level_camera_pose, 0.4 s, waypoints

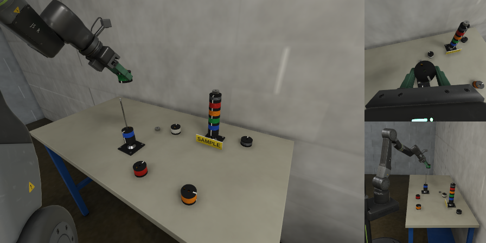R -218 147 619, 43 76 48, 75 0 -66, 49. Camera 481, -2 49 87, 100 4 0
R445537405543576548575500434049

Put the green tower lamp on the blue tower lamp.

R435548406554577535554500416039
